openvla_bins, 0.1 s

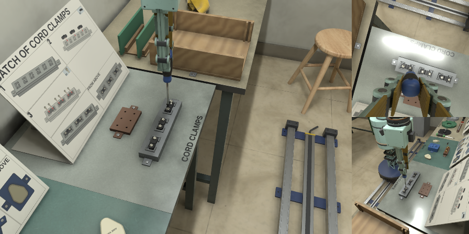R -28 -155 865, 0 70 71, -14 71 -69, 32. Camera 726, 0 -70 -71

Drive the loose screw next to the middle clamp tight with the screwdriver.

128 128 128 128 106 106 0
